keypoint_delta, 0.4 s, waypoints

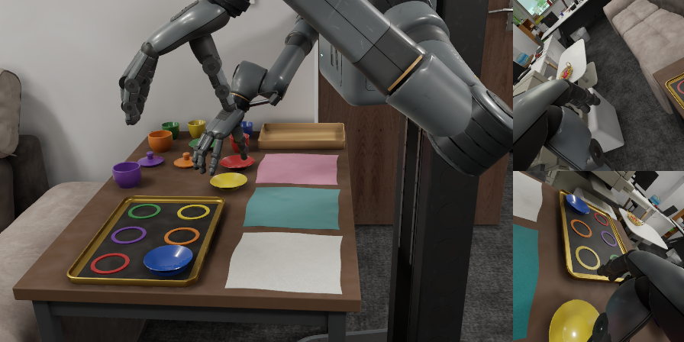R -96 512 1297, -4 100 -3, -67 -5 -74, 96, tips 17 -18 119, 29 107 123, 6 112 122, -18 111 119. L -103 195 702, 0 100 0, 100 0 9, 96, tips 17 13 122, 29 -106 123, 6 -107 125, -18 -107 121. Base. Camera 584, -2 38 92, 100 4 0

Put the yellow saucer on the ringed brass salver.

R506523524499500501502500499t500500500i500504497m500500500r500500500 L500500500 B500500500
